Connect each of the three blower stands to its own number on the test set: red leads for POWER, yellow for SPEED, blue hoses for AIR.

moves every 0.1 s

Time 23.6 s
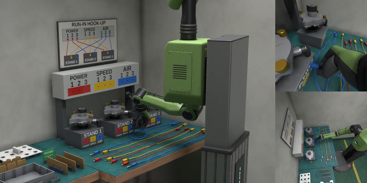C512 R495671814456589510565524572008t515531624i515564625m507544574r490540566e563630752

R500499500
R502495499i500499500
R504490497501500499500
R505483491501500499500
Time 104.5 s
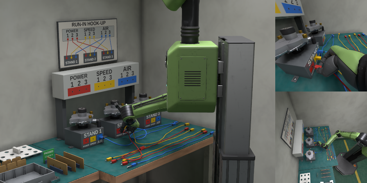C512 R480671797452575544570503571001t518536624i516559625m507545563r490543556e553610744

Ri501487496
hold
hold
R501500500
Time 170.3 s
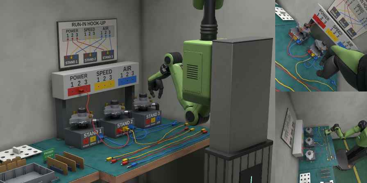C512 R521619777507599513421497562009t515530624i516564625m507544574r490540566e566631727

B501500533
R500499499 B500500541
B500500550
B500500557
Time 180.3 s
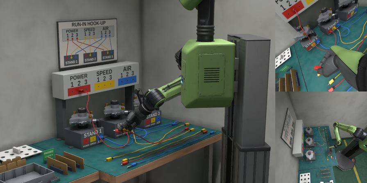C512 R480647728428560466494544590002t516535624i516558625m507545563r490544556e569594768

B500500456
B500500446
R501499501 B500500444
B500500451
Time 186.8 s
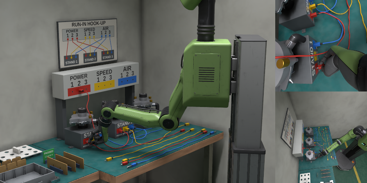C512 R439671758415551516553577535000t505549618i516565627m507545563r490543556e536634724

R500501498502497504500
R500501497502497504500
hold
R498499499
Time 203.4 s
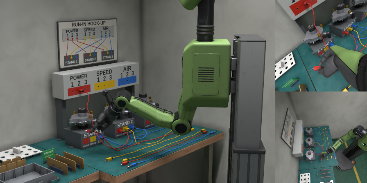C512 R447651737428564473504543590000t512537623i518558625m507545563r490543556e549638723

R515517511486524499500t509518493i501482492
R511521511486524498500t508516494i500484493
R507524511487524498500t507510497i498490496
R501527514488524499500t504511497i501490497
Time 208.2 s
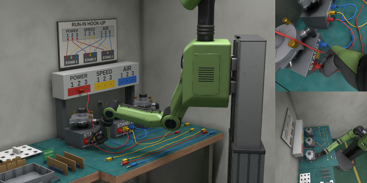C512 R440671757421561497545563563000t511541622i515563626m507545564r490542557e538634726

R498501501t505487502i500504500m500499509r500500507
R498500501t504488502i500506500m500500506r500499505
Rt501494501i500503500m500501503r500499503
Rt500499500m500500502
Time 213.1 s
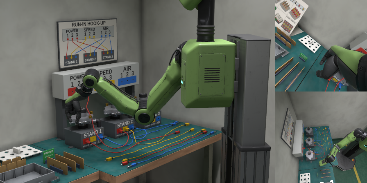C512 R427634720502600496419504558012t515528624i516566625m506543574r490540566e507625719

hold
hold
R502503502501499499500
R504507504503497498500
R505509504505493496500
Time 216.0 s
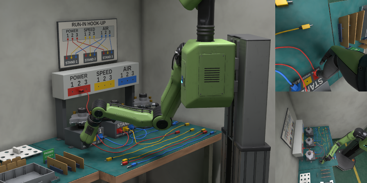C512 R442667746487552584456573448012t515528624i516566625m506543574r490540566e526633723

hold
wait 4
R499499499
hold
hold
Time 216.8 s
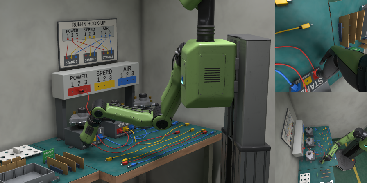C512 R442667746486552584456573448012t515528624i516566625m506543574r490540566e526633724

hold
R499501502t500502500
R499503505t501511497i501491498m500500498r500500499
R498506509501501500500t500502500i500499500m499500500r500500501
R497508513501501500500t501510497i501490497m500500499r500500499
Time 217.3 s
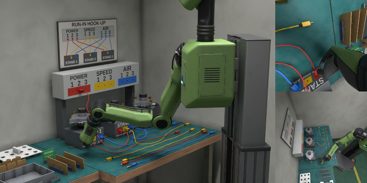C512 R441668748487551585456574449003t516534623i516562624m506543573r490540565e526633724

R496508515502501500500t499495501i499503501m500500501r500500501
R497508515t500503499i500496499m500500499r500500499
R498506511501500500500t499493502i499505502m500500501r500500501
R499504506501500500500
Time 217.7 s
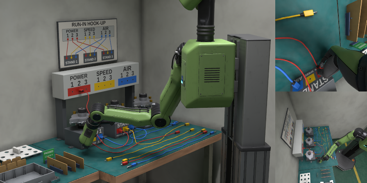C512 R440672754488549586455575451003t515534623i516561624m506543573r490540565e525631726

R500501503i499504501
R500500501
hold
hold
Rt500505500i500497500
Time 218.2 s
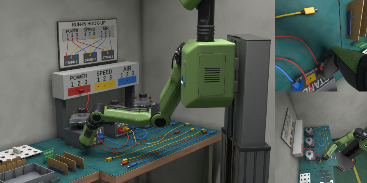C512 R440672755488549586455575451010t515529624i515564625m506543574r490540566e525631726

R500499499i500496500
R499499500t500505500i500496500
Rt500505500i500496500
R499500501t500505500i500499500
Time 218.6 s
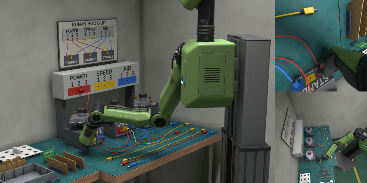C512 R439672755488549586455575451002t515535625i515561626m506543574r490540566e525631726

Rt500501500i500499500
R499500501t501510496i502488496m500500499r500500498
Rt502520491i504478491m500500497r500500497
Rt503527488i505473487r500500497
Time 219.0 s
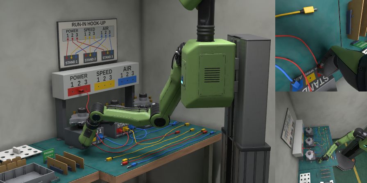C512 R439672755488549586455575451000t516537624i516559625m506544572r490541564e524631726

Rm500500497r500500497
R500499501500500499500t503530485i506470484m500500497r500500497
R497498503499502494500t505537479i507464478m500500497r500500497
R494497506499504490500t505538478i507463477m500500497r500500497
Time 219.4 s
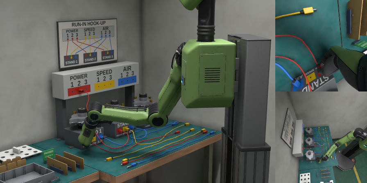C512 R439672755493550586459577452000t516538623i516559625m506544569r490541560e522630726

R492496507499503493500i508462477m500500497r500501497
R493497509t504537479m500500497r500501497
R494498510501500500500
R494498511t504536479m500500497r500501498
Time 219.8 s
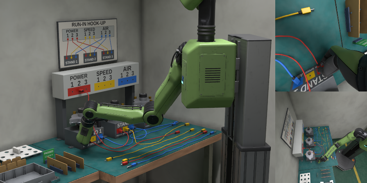C512 R438671756497551586462579452000t516540623i516561625m507544565r490542557e517628725

R493498509
R493497509
R495498510m500501499r500501500
R495499511
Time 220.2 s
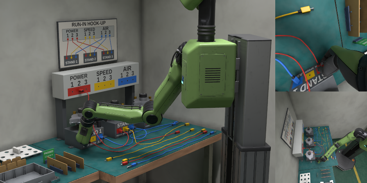C512 R437671757498551586463579452000t517541622i516562625m507544563r490543556e516628725

hold
hold
R497500506
R499501502
R500501501500500501500
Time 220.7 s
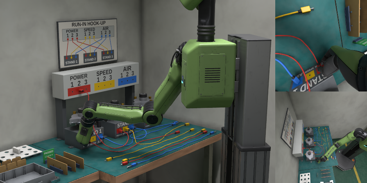C512 R437671757497551586462579452000t517541622i516562625m507545563r490543556e516628725

R501501499500500501500
hold
R501501500
hold
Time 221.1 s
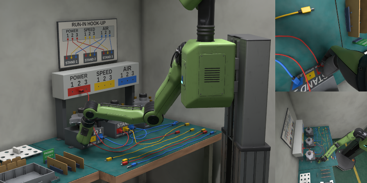C512 R438671756496551586462579452000t516541622i515562625m507545563r490543556e517628725

hold
Rt503519492i504477492
Rt501500500i500499500
Rt500499500i499502500
Rt500498499i499503499
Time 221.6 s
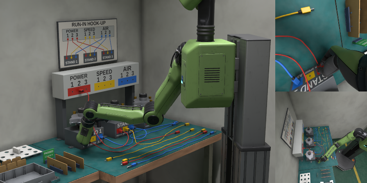C512 R438671756496551586462579452001t516538623i516563626m507545563r490543556e517628725

Rt500498499i500503499
hold
Rt500499500i500501500
Rt500498500i500498500m500500501
R500498497t500495501m500499505r500498504
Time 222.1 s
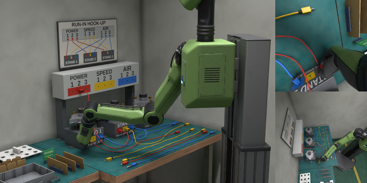C512 R438671756497551586462579452004t516536622i515566625m507545563r490543556e517628725

R501495493499500500500t500494501m500498507r500497506
R503490487499501501500t500496501m500499507r500498507
R507483481498502502500
R509481480497507506500t499499501r500500503
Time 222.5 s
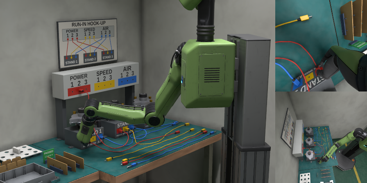C512 R439667751497553585460577451008t516531623i516564625m507543571r490540563e519630724

R509484485496514512500m500500502r500500502
R509487490495518515500t500499501m500500502
R508488493494519517500m500500502r500500501
R508489494493520518500m499501502
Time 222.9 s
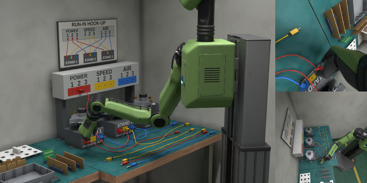C512 R443661746504559581437564457009t515530624i516564625m507543573r490540565e525632726

R509490494492520518500
R510489494492519518500
R511489494491518519500
R511490494490518519500
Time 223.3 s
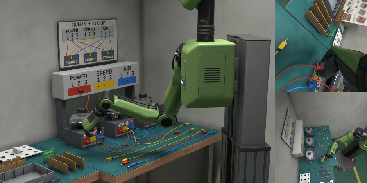C512 R448657742508572569410535475010t515529625i516564625m506544574r490540566e533632730

R512489495490518518500
R512489495489517518500
R512490495489515517500
R511491495490513514500
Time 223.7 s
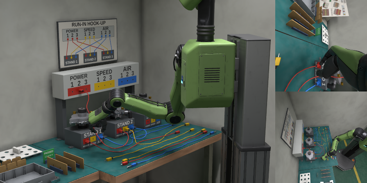C512 R453652739503584554400506496010t515529625i516564625m506544574r490540566e542630738

R510492496491510511500
R509494496494507508500
R508494496496504505500
R506495497
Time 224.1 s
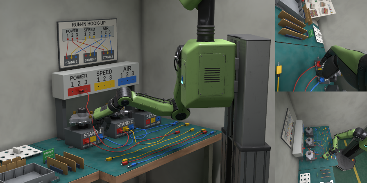C512 R457650738498589546400494507010t515529625i516564625m506544574r490540566e548627743

R503498499
R501500499500500500500
hold
R500500500
B500500503
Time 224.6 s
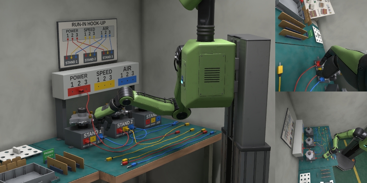C512 R458649737497589545401493508010t515529625i516564625m506544574r490540566e549627743

B500500512
B500500519
B500500516
hold
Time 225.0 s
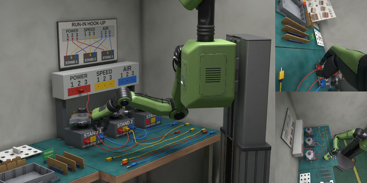C512 R455649733495589545400493504010t515529625i516564625m506544574r490540566e545627742

hold
hold
R503502499499501501500 B500500500
R506504499497502501500
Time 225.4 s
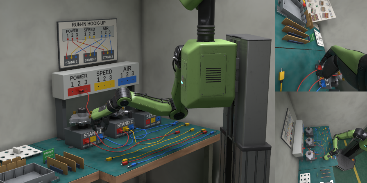C512 R455649732495590544400492504010t515529625i516564625m506544574r490540566e545627742

R508504499495504503500
R509505499492507505500
R509505499490509507500
R510506500488510509500
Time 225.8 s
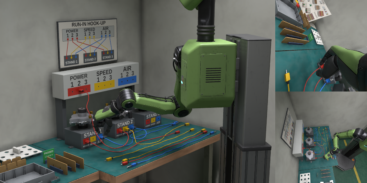C512 R459652731492594534402486515010t515529625i516564625m506544574r490540566e550624746

R511507500486511509500
R512508499484511509500
R512508499484511509500
R511508500483511508500
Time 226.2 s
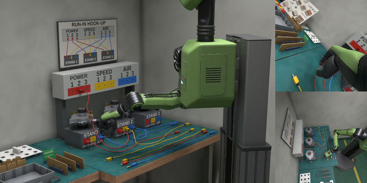C512 R463655731484598514409480535010t515529625i516564625m506544574r490540566e558615755

R511509499483511507500
R511510499482511506500
R511510500482512505500
R511510500481512504500
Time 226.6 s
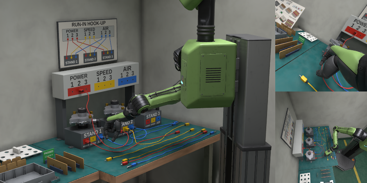C512 R467658730476597494417483553010t515529625i516564625m506544574r490540566e562606762

R512512500480511503500
R513516499481510502500
R513522499486506500500
R513525498491501499500
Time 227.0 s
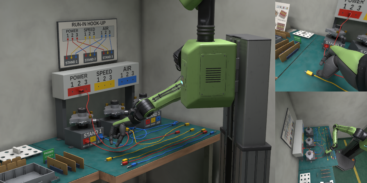C512 R473666729470590470427499568010t515529625i516564625m506544574r490540566e565600764

R509521498495500499500
R504514499
R501507500
hold
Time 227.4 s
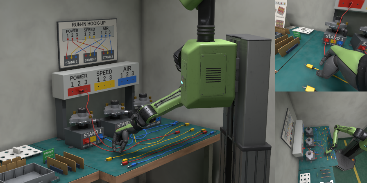C512 R475673728471589465427503568010t515529625i516564625m506544574r490540566e569605761

hold
hold
R497501498499500501500
R494502496498499502500
R491505493497498504500
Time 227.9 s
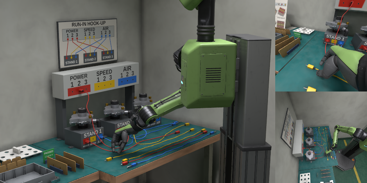C512 R474673727470588464427502568010t515529625i516564625m506544574r490540566e570606760

R488508491496498505500
R487510490497499505500
R488511491497499504500
R492510494498500503500
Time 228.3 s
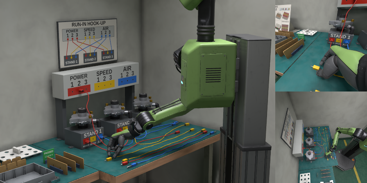C512 R469677723464584459425500566010t515529625i516564625m506544574r490540566e571616751

R495507497
R498503499
hold
R500501500t499500500
hold
Rt499505500i500498501
